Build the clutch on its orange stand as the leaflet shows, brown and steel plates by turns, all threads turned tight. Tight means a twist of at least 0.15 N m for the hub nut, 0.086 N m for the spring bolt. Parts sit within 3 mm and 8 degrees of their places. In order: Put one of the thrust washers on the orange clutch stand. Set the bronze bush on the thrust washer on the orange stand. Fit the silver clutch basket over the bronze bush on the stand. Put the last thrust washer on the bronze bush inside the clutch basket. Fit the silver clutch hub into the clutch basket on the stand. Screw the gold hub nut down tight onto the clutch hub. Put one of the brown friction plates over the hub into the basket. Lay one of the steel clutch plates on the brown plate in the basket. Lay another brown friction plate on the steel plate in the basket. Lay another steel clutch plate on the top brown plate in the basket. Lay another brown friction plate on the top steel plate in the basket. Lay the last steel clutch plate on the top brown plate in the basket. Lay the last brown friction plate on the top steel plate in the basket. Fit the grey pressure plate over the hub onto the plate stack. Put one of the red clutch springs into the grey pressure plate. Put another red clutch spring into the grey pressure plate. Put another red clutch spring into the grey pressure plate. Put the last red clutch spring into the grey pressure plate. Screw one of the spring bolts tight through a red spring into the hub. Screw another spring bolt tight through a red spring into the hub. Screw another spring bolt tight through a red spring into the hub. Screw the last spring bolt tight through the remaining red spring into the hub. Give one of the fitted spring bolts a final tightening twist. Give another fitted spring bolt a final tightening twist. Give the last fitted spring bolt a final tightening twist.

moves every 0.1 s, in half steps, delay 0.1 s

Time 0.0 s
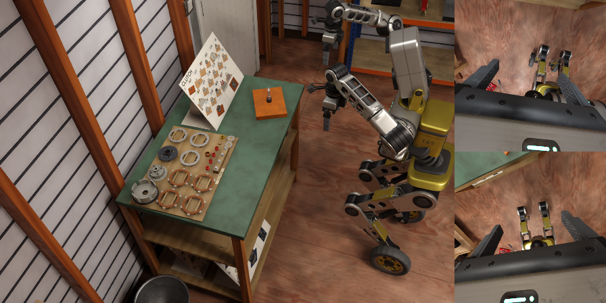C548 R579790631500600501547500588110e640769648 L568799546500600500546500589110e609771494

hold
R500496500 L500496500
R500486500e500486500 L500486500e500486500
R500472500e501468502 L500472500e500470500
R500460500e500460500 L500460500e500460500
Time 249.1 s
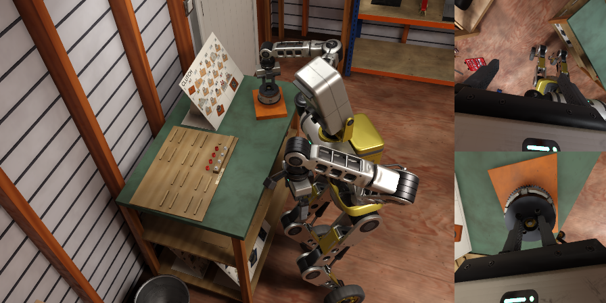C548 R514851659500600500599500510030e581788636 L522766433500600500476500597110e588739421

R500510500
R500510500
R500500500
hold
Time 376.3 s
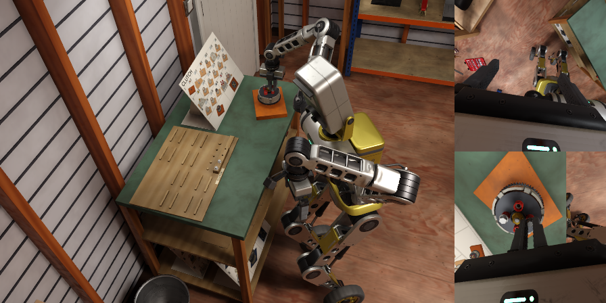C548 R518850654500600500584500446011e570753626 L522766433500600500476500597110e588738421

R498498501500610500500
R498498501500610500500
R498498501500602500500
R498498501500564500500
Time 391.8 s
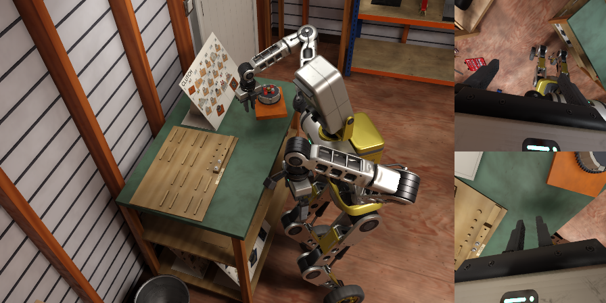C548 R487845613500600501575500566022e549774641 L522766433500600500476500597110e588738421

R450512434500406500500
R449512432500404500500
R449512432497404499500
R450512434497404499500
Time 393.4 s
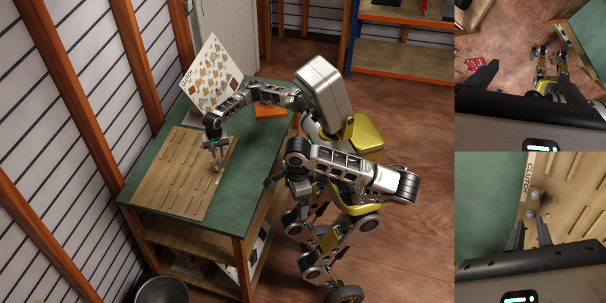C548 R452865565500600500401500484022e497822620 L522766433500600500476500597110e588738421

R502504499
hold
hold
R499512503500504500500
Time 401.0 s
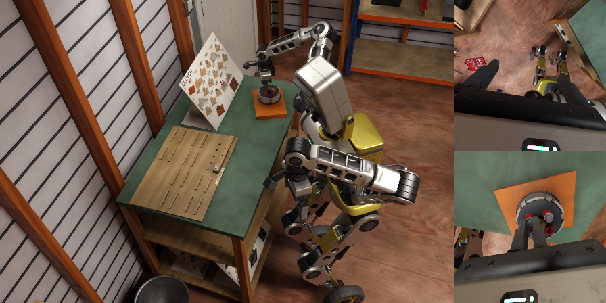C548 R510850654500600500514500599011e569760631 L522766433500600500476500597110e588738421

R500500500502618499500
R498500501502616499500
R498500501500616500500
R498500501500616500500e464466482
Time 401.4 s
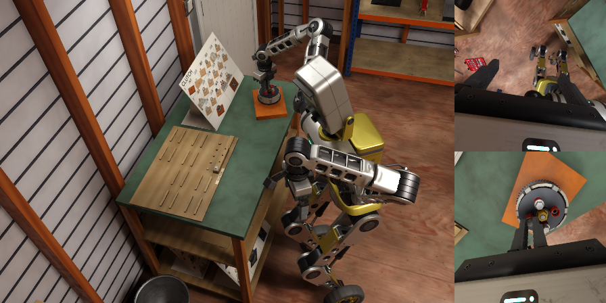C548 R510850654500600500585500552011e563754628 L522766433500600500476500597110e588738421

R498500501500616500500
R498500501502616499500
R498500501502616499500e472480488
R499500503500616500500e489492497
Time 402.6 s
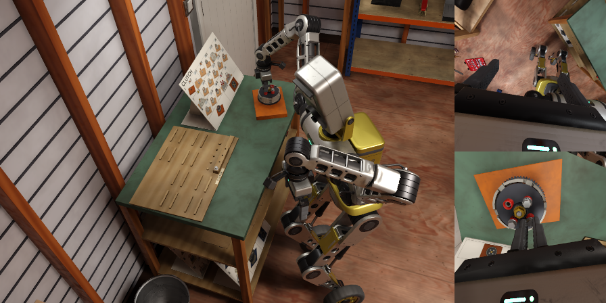C548 R509850654500600500515500401011e552746623 L522766433500600500476500597110e588738421

R499500503501500502507
R500500500
hold
R500500500500472500500
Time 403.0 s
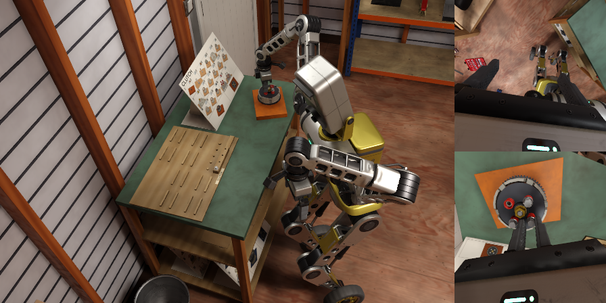C548 R509850654500600500515500401018e553746623 L522766433500600500476500597110e588738421

R500500500500426500500
R502500499499396498500
R502500499499388498500
R502500499500386500500
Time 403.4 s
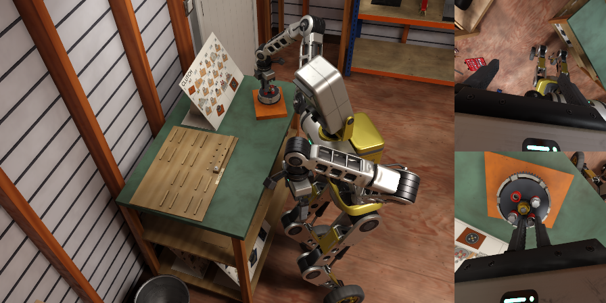C548 R509850654500600500567500426018e560751627 L522766433500600500476500597110e588738421

R502502499500386500500
R502502499500386500500
R500500500500386500500
R500500500500386500500
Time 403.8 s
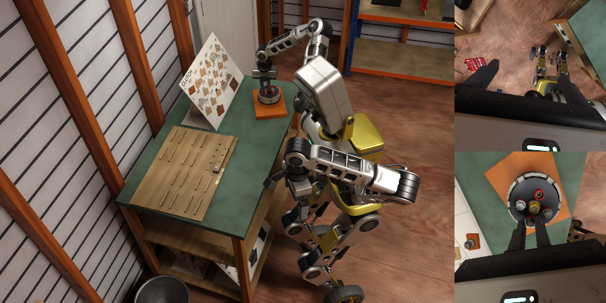C548 R510850654500600500600500503018e567759630 L522766433500600500476500597110e588738421

R500500500500386500500
R500500500499386498500
R500500500499386498500
R500502500500386500500
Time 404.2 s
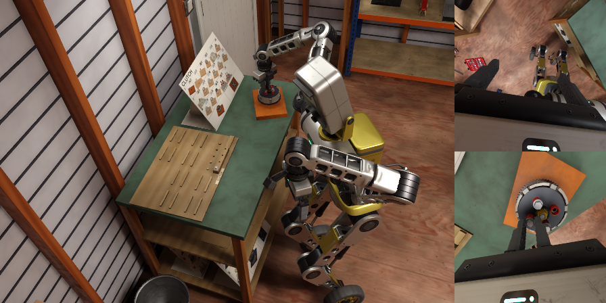C548 R510850654500600500562500579018e572765633 L522766433500600500476500597110e588738421

R500502500500386500500
R499500498498386501500
R500500500498386501500
R500500500500384500500
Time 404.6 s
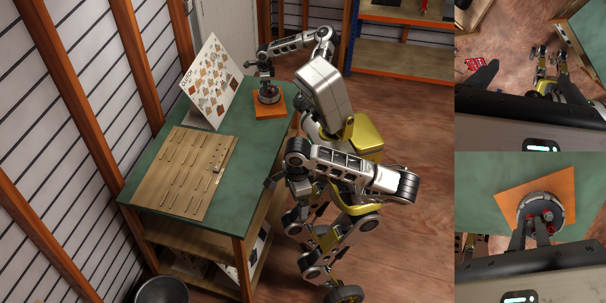C548 R509850654500600500480500598018e575771634 L522766433500600500476500597110e588738421

R500500500500384500500
R500500500500386500500
R500500500500386500500
R500500500500386500500
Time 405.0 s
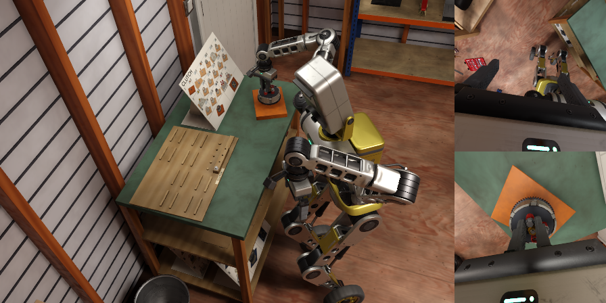C548 R509850654500600500412500547018e576775636 L522766433500600500476500597110e588738421

R502500499500386500500
R500500500498386501500
R500500500498386501500
R500500500500412500500
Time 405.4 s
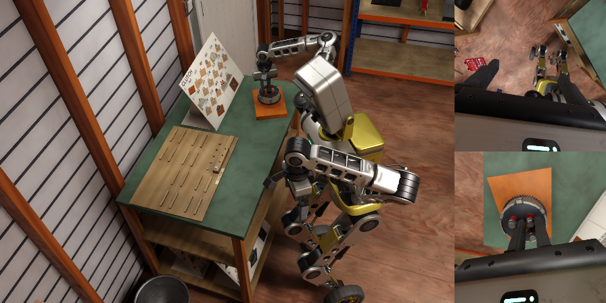C548 R510850654500600500407500463018e577779636 L522766433500600500476500597110e588738421

R500500500501458502500
R500500500500488500500
hold
hold
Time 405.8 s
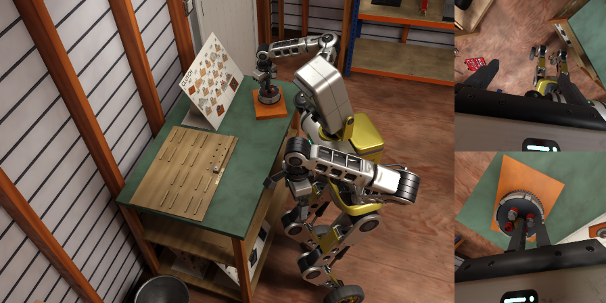C548 R510850654500600500422500437018e577779636 L522766433500600500476500597110e588738421

R500500500500502500489
hold
hold
hold
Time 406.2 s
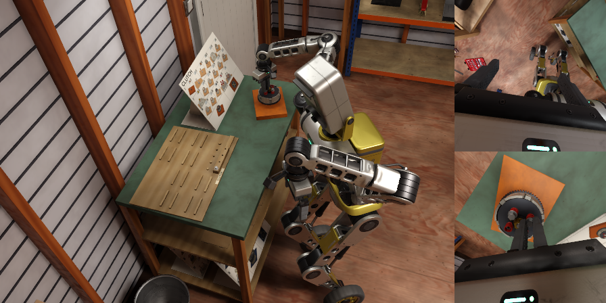C548 R509850654500600500422500438011e577779636 L522766433500600500476500597110e588738421

R500500500500526500496
R500500500500572500500
R500500500500604500500
R500500500502612499500e498486497
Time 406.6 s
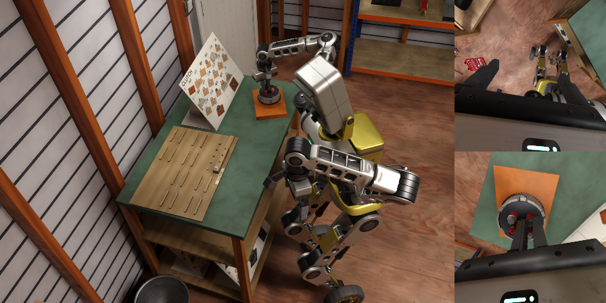C548 R509850654500600500402500480011e577777636 L522766433500600500476500597110e588738421

R500500500502614499500
R500500500500614500500
R500500500500614500500
R500500500502614499500
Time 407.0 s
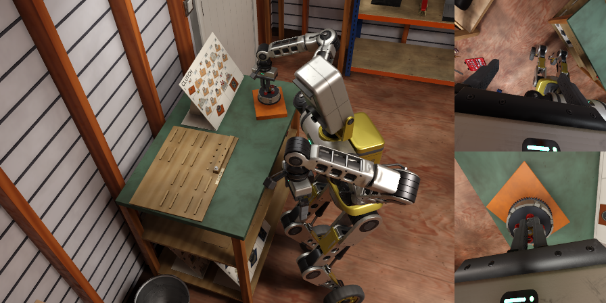C548 R509850654500600500421500561011e576773635 L522766433500600500476500597110e588738421

R500498500502616499500
R500498500500616500500
R500498500500614500500e491484496
R500498500500614500500
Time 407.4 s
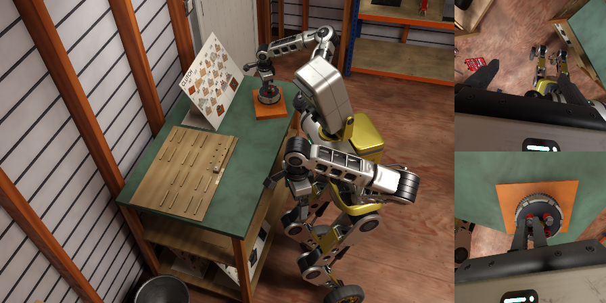C548 R509850654500600500496500600011e574768634 L522766433500600500476500597110e588738421

R500498500500614500500
R500498500500614500500
R500498500500614500500
R500498500500614500500
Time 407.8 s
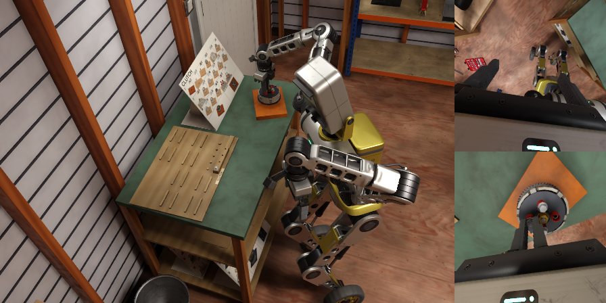C548 R510850654500600500574500567011e571763632 L522766433500600500476500597110e588738421

R500498500500614500500
R500498500500616500500
R500498500500616500500
R500498500500614500500
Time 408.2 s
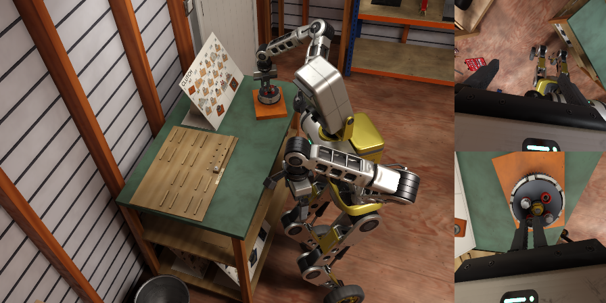C548 R510850654499600500599501486011e566757630 L522766433500600500476500597110e588738421

R498498501500614500500
R498496501500614500500
R498496501500614500500
R498496501502614499500
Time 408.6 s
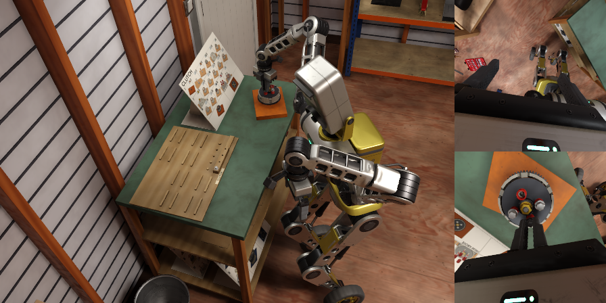C548 R510850654500600500553500415011e559750626 L522766433500600500476500597110e588738421

R498496501502588499500
R498496501500542500500
hold
hold
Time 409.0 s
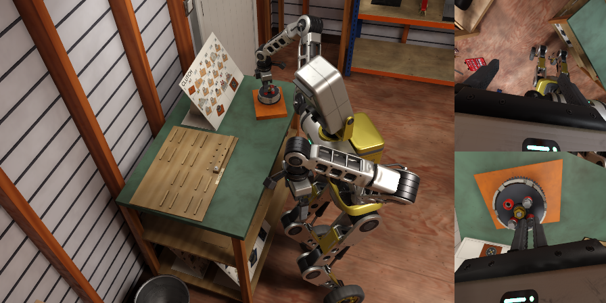C548 R510850654500600500515500401011e554747624 L522766433500600500476500597110e588738421

hold
R498496501501498502510
R498496501501498502507
hold
hold
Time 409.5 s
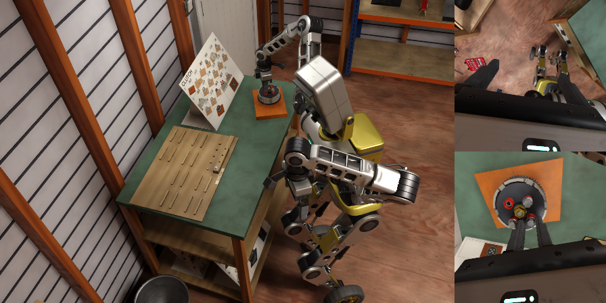C548 R509850654499600500515500401018e555747624 L522766433500600500476500597110e588738421

R503502501499474498500
R502502499499428498500
R502500499500396500500
R502500499500386500500
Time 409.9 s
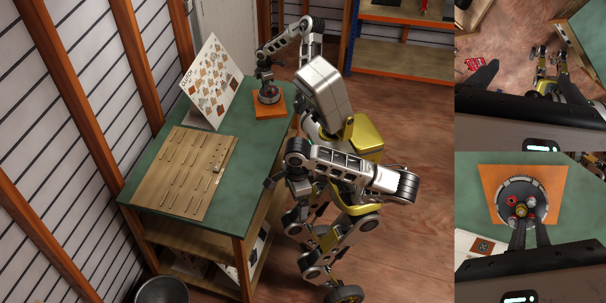C548 R509850654500600500549500413018e560751627 L522766433500600500476500597110e588738421

R500502500500386500500e530528515
R500502500500386500500
R500500500499386498500
R499500498499386498500
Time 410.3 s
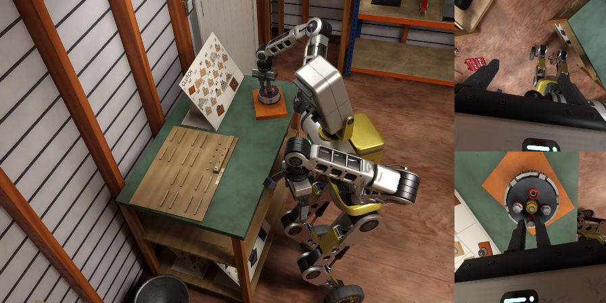C548 R509850654500600500598500482018e566758630 L522766433500600500476500597110e588738421

R500500500500386500500
R502500499498386501500
R500500500498386501500
R500500500500384500500
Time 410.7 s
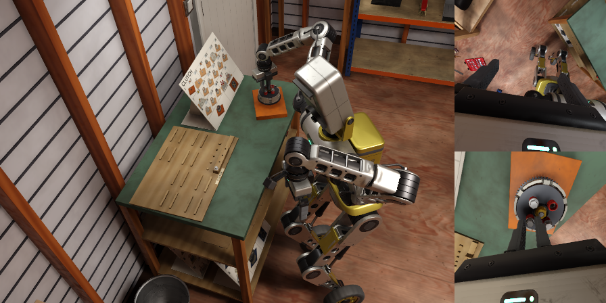C548 R510850654500600500577501564018e571764633 L522766433500600500476500597110e588738421

R500500500500384500500
R500500500500386500500
R500502500500386500500
R499502498500386500500
